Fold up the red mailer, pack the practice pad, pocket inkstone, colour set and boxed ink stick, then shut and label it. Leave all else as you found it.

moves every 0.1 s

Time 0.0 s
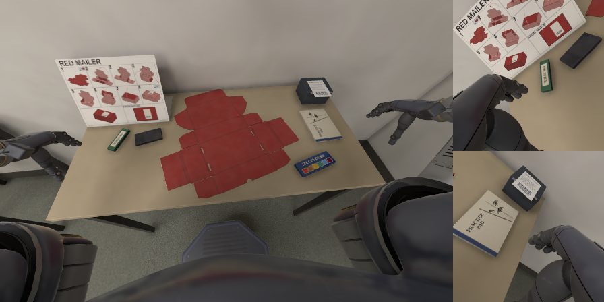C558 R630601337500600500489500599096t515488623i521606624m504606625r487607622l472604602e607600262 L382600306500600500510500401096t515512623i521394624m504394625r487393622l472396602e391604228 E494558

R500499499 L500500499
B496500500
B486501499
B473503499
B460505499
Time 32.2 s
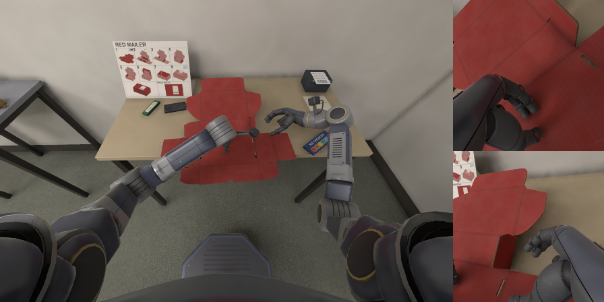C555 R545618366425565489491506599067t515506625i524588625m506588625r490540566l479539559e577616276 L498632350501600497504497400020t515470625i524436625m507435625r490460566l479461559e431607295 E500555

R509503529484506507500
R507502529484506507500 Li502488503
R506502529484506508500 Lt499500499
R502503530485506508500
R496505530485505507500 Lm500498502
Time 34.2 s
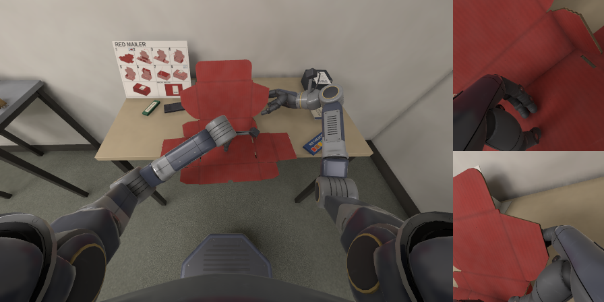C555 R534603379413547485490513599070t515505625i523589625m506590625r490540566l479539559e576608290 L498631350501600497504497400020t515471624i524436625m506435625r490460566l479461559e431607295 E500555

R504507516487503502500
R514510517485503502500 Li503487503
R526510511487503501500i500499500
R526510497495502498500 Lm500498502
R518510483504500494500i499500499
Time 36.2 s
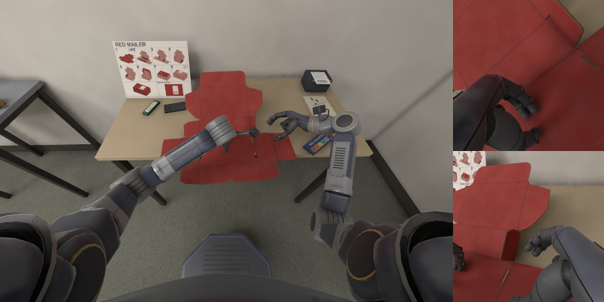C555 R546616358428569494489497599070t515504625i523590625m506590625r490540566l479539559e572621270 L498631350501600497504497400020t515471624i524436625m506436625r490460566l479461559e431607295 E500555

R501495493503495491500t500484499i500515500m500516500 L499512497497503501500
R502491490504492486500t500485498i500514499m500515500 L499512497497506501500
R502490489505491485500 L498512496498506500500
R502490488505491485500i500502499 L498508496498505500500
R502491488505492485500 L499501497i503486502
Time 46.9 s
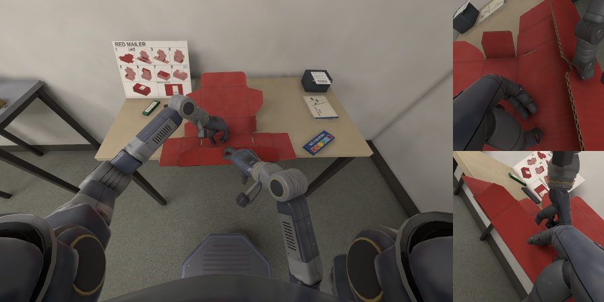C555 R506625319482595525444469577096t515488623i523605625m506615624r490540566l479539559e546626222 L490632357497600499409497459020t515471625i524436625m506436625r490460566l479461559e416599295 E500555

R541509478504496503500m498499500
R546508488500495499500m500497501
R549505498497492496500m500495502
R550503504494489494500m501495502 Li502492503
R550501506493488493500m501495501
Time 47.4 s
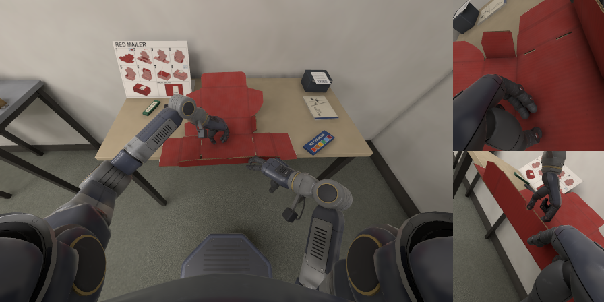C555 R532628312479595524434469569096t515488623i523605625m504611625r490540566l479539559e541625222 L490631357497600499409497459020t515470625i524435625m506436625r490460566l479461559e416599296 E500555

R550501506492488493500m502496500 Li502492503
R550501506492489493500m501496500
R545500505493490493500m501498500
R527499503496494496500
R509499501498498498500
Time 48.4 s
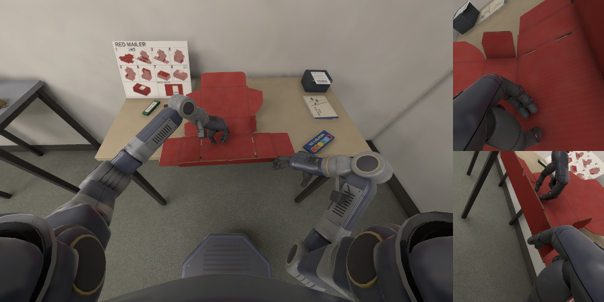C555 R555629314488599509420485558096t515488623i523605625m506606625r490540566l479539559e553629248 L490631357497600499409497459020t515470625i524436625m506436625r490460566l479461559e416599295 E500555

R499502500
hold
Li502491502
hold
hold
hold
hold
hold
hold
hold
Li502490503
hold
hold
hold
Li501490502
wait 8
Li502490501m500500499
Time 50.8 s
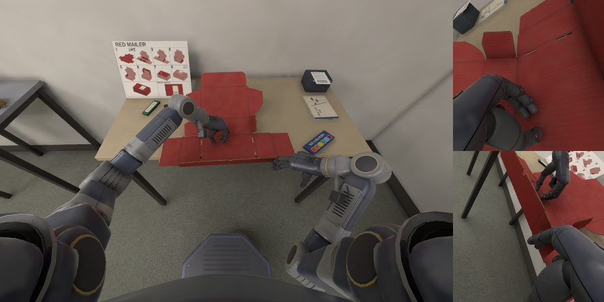C555 R555629315488599509420485558096t515488623i523605625m506606625r490540566l479539559e553629248 L490631357497600499409497459020t515470625i524436626m506436626r490460566l479461559e416599296 E500555

hold
hold
hold
Lm500500501
hold
hold
Lt499501500i501491503
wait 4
Lt500499500
Lm500499500
hold
hold
hold
Li502490502
hold
hold
hold
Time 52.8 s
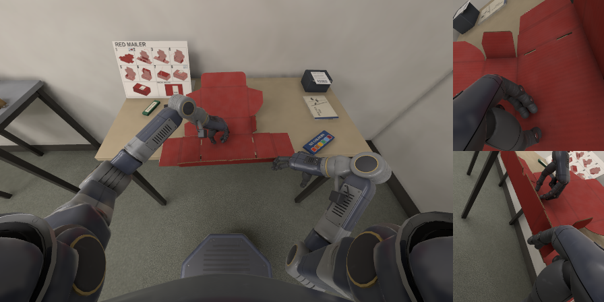C555 R555629315488599509420485558096t515488623i523605625m506606625r490540566l479539559e553629247 L490631357497600499409497459020t515470625i524436625m506435625r490460566l479461559e416599295 E500555

hold
Lm500501500
R500499503
R498494517499501499500
R495490530498503498500
R489490534498504497500
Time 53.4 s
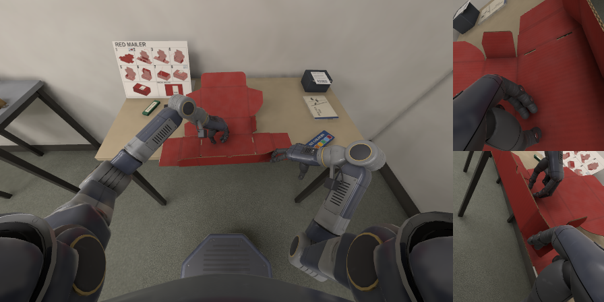C555 R554626323490599507421488561096t515488623i523605625m506605626r490540566l479539559e556628253 L490631357497600499409497459019t515470625i524436625m506436625r490460566l479461559e416599295 E500555

R482492532498504497500e511495521 Li501490502m500499500
R474494524498504496500m500502499 Lm500499500
R468496515497505496500m500503499
R464498503497506496500
R465501494497507497500m500501500
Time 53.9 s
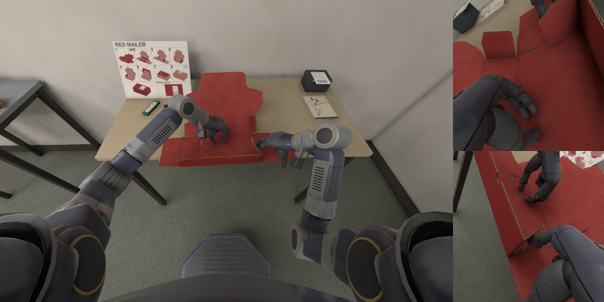C555 R538624331498600502427497568096t515488623i523603625m506607625r490540566l479539559e558627261 L490632357497600499409497459020t515470625i524436625m506436625r490460566l479461559e416599295 E500555

R469504486498506497500i501504498m500499500
R476505485498505498500
R487503490i502504498
R501500499500499500500i502505498 Li502490502
R521496510502495502500i502506498
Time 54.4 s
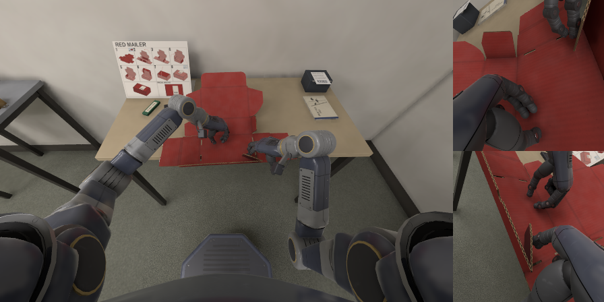C555 R532625327500600501430500571096t515488623i524604625m506606625r490540566l479539559e556628256 L490632357497600499409497459020t515470625i524435625m506435625r490460566l479461559e416599295 E500555

R539493516503493504500i501506498
R549494509503493504500
R549497499504495504500i499500500
R540501491505499505500i499497501
R529506487507503507500
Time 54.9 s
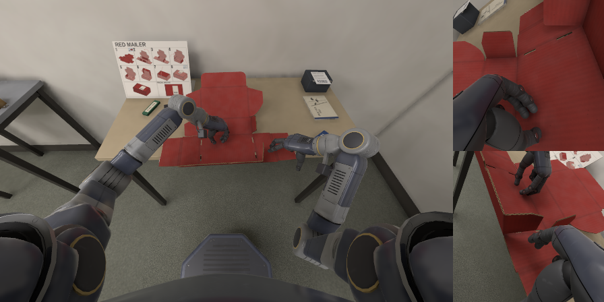C555 R555624329491599509426487566096t515488623i524607624m506606625r490540566l479539559e560627259 L490632357497600499409497459020t515470625i524436625m506436625r490460566l479461559e416599295 E500555

R519512484509506509500
R513515483511508510500
R510516482511509511500
R510516482511509511500
R510517483511508511500
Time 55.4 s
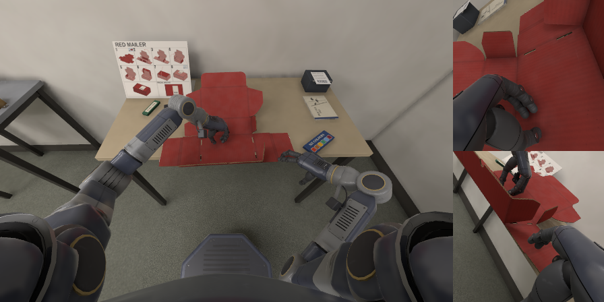C555 R561632320474591531441459570096t515488623i524606624m506606625r490540566l479539559e548629240 L490632357497600499409497459020t515470625i524436625m506436625r490460566l479461559e416599295 E500555

R510519485511508511500 Li501490502
R508525489511509511500
R505531494511509511500
R503538499511508511500
R502538502510508510500
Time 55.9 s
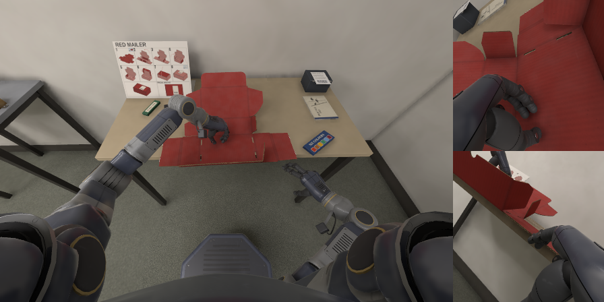C555 R564647317463576554464435566096t515488623i524606624m506606625r490540566l479539559e536626229 L490632357497600499409497459020t515470625i524435625m506436625r490460566l479461559e416599296 E500555

R501523502506505506500
R500507501
hold
R500500500
hold
Li502491503
hold
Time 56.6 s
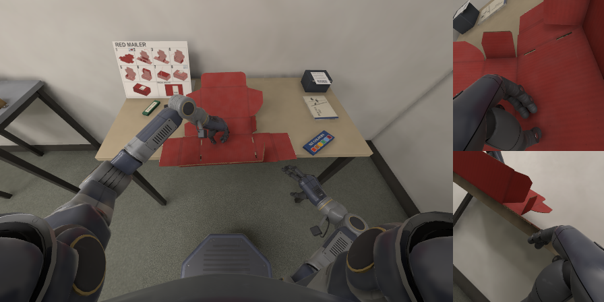C555 R564651318462572558468431565096t515488623i524606624m506606625r490540566l479539559e535626228 L490632357497600499409497459020t515470625i524436625m506436625r490460566l479461559e416599295 E500555

hold
hold
hold
hold
Li502490501
hold
hold
Li501490502
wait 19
Li502490503m500500501
hold
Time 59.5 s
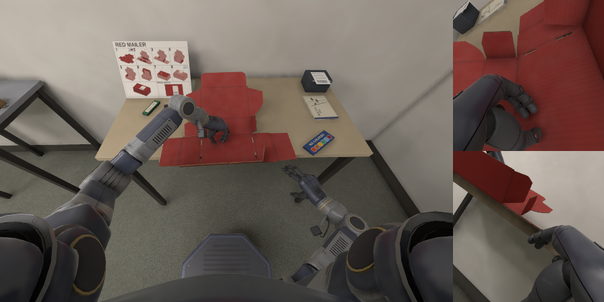C555 R564651318462572558468431565096t515488623i524606624m506606625r490540566l479539559e535626228 L490631357497600499409497459020t515470625i524436626m506436626r490460566l479461559e416599296 E500555

hold
Li502490502
hold
hold
Lm500500499
Li502490501
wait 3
R500502503 Li501490502
R501503506
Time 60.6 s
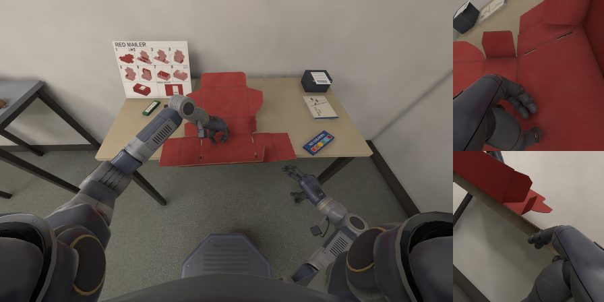C555 R564651318462572558468431565096t515488623i524606624m506606625r490540566l479539559e535626228 L490632357497600499409497459020t515470625i524435625m506436625r490460566l479461559e416599295 E500555

R501504507
R500504509 L499510498
R499501515
R500495520500499500500
R500483517498498501500
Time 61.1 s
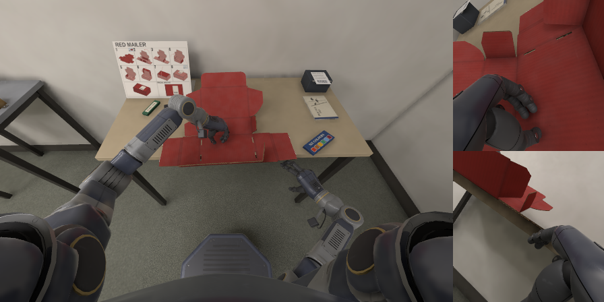C555 R564652324462572558468431565096t515488623i524606624m506606625r490540566l479539559e539627231 L490632357497600499409497459020t515470625i524435625m506436625r490460566l479461559e416599295 E500555

R499471511496496502500
R495463505496495502500 Li502491503
R492460503495494502500m499501500
R487461502494493502500m499502500
R482463502494492501500
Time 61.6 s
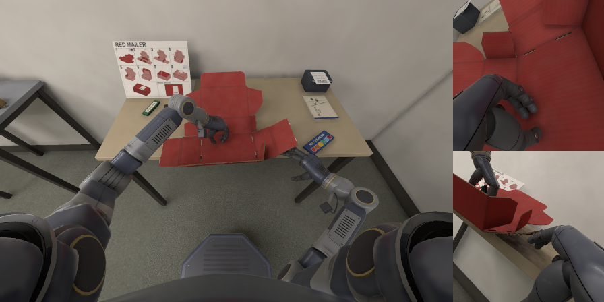C555 R560633328454576547463436567096t515488623i524606624m506606625r490540566l479539559e544628236 L490631358497600499409497459020t515470625i524435626m506436625r490460566l479461559e416599295 E500555

R478466502494489498500
R474469503493487496500
R472475504493487493500
R470481504494486492500i501503499 Li501491502
R468488504494487491500
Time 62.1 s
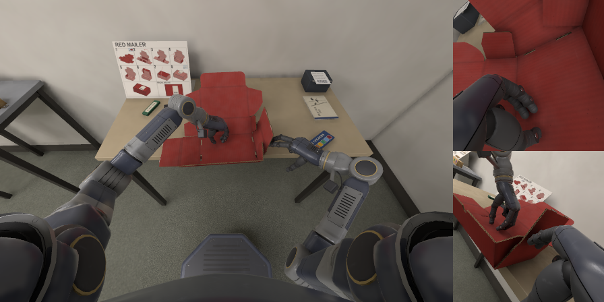C555 R546618329454585526442449564096t515488623i523604625m506607625r490540566l479539559e553629247 L490631357497600499409497459020t515470625i524436626m506436625r490460566l479461559e416599295 E500555

R470493503495489491500i501504499
R482497502497493495500
R495500500500498499500i502504498
R512503498503505504500
R526507496505510508500 Li502491501
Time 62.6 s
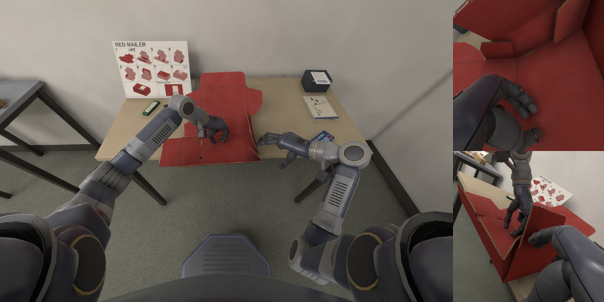C555 R541617329457588520435455561096t515488623i524607623m506607625r490540566l479539559e555628250 L490631357497600499409497459020t515470625i523436626m506436625r490460566l479461559e416599295 E500555

R534511492506512509500
R536515489506513509500i501498501 Li502492501
R536519485506513509500i500496502
R534521483506512507500
R522514488504508504500i499499501
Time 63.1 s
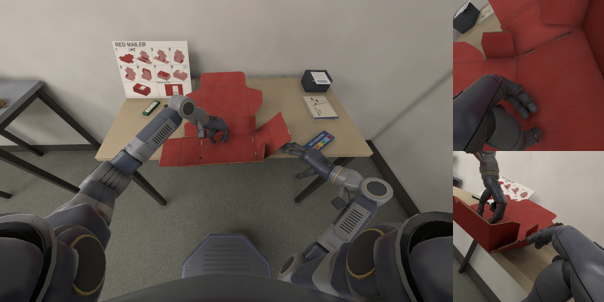C555 R559625324450577541459438567096t515488623i524605624m506607625r490540566l479539559e546629239 L490632357497600499409497459020t515470625i524435625m506436625r490460566l479461559e416599295 E500555

Ri499501500
Li501493502
hold
R499497499t500510502i500496501m500495500
R496480492t500518501i500488501m500488500
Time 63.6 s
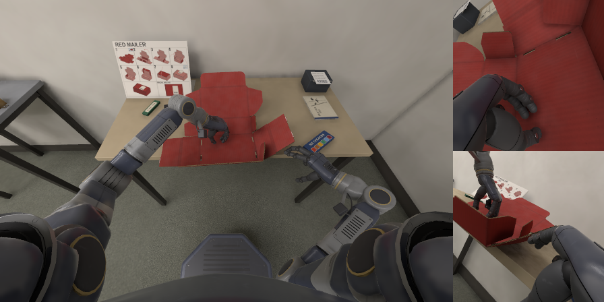C555 R561626323451576543461437567096t515489623i523605625m506606625r490540566l479539559e545629238 L490632357497600499409497459020t515470625i524435625m506436625r490460566l479461559e416599295 E500555

R492464486500500499500t500516501i500488501m500487500 Li501493503
R487462489498499496500t500512500i500489500m500488500
R483469497495497493500t500513500i500489500m500488500
R478479507493495490500t500508500i500489500m500488500 Li502493502
R475485514491495488500t500507500i500489500m500488500 Li502493501
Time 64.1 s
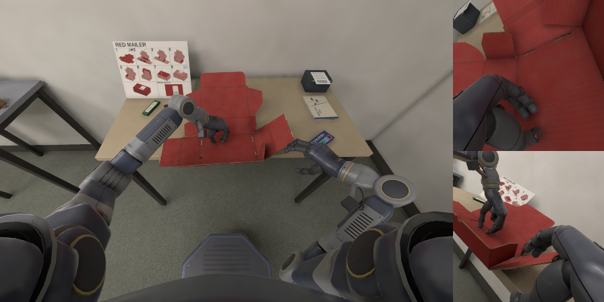C555 R554610320457583536453446569057t515513624i523585626m506585625r490540566l479539559e549629243 L490631358497600499409497459019t515470625i523436626m506436625r490460566l479461559e416599296 E500555

R473488516490495487500t500504500i500495500m500495500
R473489517491494486500i500495500m500495500
R473489517491494486500t500499500i500499500m500499500e525492542
R473489517490495486500t500507499i500494499m500495499r500500499l500500499
R473490517490495486500t500501500i500498500m500498500r499500500l500499500
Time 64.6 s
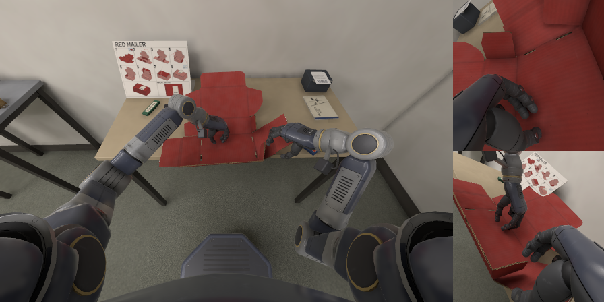C555 R540604328479596515435474571046t515516624i523577625m506578625r490540566l479539559e562625264 L490631357497600499409497459019t515470625i524436625m506436625r490460566l479461559e416599295 E500555

R472489517491494486500t500509499i500495499m500496499r500500499l500500499
R472490517491494486500t500498500i500501500m501500500r500500501l500500501e513474548
R472493518492493487500e516471543
R474502523494491491500m500502501e512475533
R475511527496490494500m500501501e502483522
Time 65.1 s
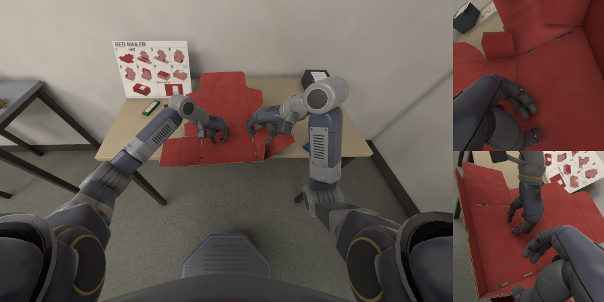C555 R526601338502600498423503564043t515518624i523576625m507576625r490540566l479539560e569612288 L490631357497600499409497459020t515470625i524436625m506436625r490460566l479461559e416599295 E500555

R478522528498489497500
R481531526500489500500 L499507497
R488541518501493501500 L498490497
R494547509501497501500 L496473496498498501500i501494501
R498546503 L489467496497493498500i499502500e490489503
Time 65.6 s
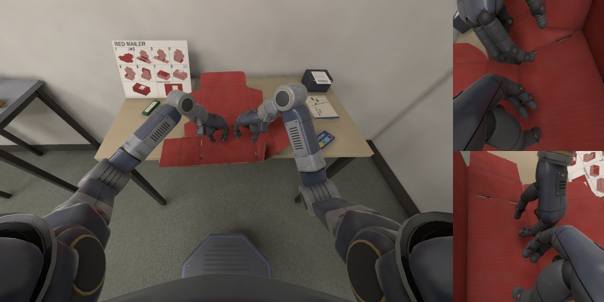C555 R517619349506600496415507552044t515517624i523576625m506576625r490540566l479539560e566613286 L489626356496600497409496458023t515470625i525429627m506436625r490460566l479461559e416597295 E500555

R500540500 L481475494496489496500i499506499
R500531499 L475484494495486495500i499506499
R500522499 L473489493494484494500
R500512499 L472490494494484494500
R502511499499500499500 L473491495494484493500
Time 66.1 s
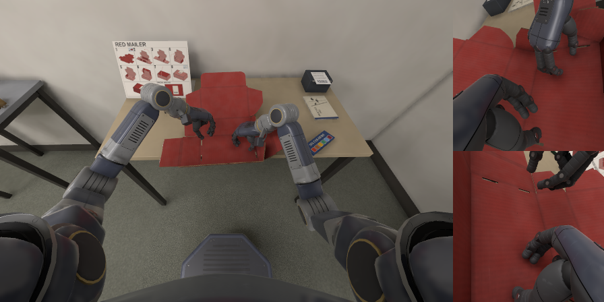C555 R517632350504600499415504552042t515517624i523574624m506574624r490540566l479539560e565618280 L477617353508599489423499436020t515470625i524435626m506436625r490460566l479461559e408599290 E500555

Ri501503501m500503501 L474492495494484493500
Rm500504501 L474492495494484494500e488505483
Ri500504502 L474492496494484494500
Rm500505502 L476493497494485494500
Ri500505502 L479495499494485494500
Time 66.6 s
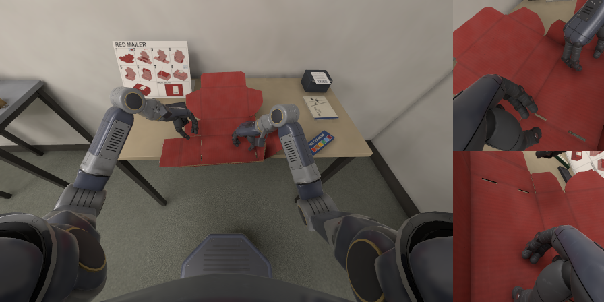C555 R517632350503600499414503552042t515517624i524574625m506575625r490540566l479539560e565618280 L463612351525595483445500416020t515470625i524435626m506436625r490460566l479461559e403603280 E500555

Ri500506502 L480498502494484494500
Rm500505501 L482501505493484494500
Ri500506501 L485502507494484494500
Ri500507501 L486503509494484494500
L487505509494484493500
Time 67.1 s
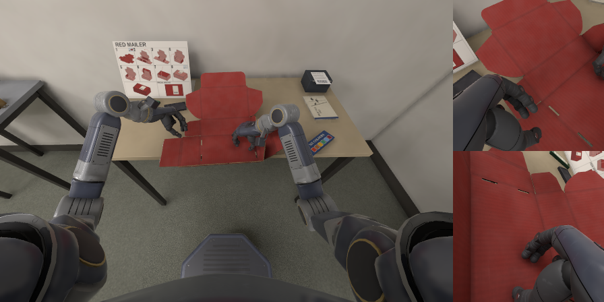C555 R517631351502600499414503552043t515517624i524574625m506577625r490540566l479539560e565618280 L454612354542589482473494404020t515470625i524435626m506436625r490460566l479461559e403606276 E500555

Ri500508501 L487506509494484494500
L488506510494484494500e500503495
Ri500509501 L488507511495484494500e500503496
L489509512495485494500
Rm500503501 L492513516494484493500
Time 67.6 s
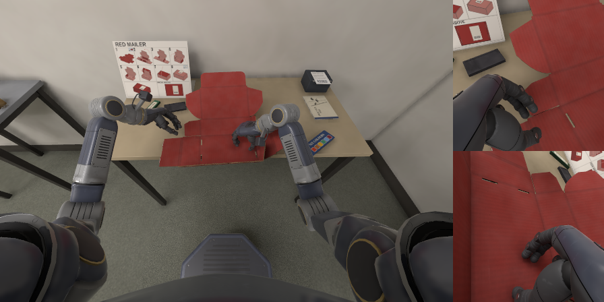C555 R517631351502600499414503551043t515517624i524575625m506577625r490540566l479539560e566618280 L448616360557581488501485401020t515470625i524435626m506436625r490460566l479461559e404608273 E500555

Ri500509501m500502501 L494519520494484494500
Ri500510501m500502502 L496525524494484494500
L498526525495485494500
L500517516497491497500
Ri500511501
